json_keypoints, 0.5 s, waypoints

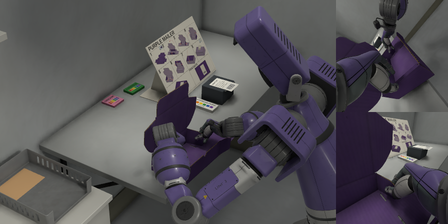R 488 -124 35, 53 22 -82, 50 -86 9, 0, tips 26 45 122, 20 55 126, 5 51 124, -12 44 120. L 477 110 104, 32 -5 -94, 1 100 -5, 29, tips 15 -25 124, 21 -67 125, 4 -69 125, -13 -70 121. Base. Camera -322 1396 1273, 45 -71 -54, -85 -53 0
{"right": {"points": [424.1, -150.4, 133.0, 483.3, -115.4, 34.2, 493.3, -132.6, 36.0], "thumb": [26.0, 44.5, 122.1], "index": [20.4, 54.7, 126.0], "middle": [4.9, 50.8, 123.8], "ring": [-11.9, 44.5, 119.8]}, "left": {"points": [438.3, 116.5, 217.6, 477.6, 134.3, 103.0, 477.0, 85.6, 105.6], "thumb": [15.0, -24.6, 124.4], "index": [20.9, -67.4, 125.3], "middle": [3.6, -69.3, 125.3], "ring": [-12.8, -69.5, 121.2]}, "base": [0.0, 0.0, 0.000]}

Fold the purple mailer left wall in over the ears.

{"right": {"points": [426.1, -149.3, 127.9, 483.9, -113.8, 28.4, 493.9, -131.0, 30.2], "thumb": [22.1, 73.6, 105.3], "index": [19.2, 31.5, 114.8], "middle": [4.6, 44.1, 120.3], "ring": [-12.0, 44.0, 119.3]}, "left": {"points": [449.6, 75.0, 184.8, 478.2, 86.9, 67.0, 479.4, 44.8, 70.6], "thumb": [15.0, -23.6, 124.4], "index": [20.9, -59.4, 125.1], "middle": [3.8, -60.3, 125.1], "ring": [-12.8, -61.2, 121.2]}, "base": [0.0, 0.1, 0.000]}
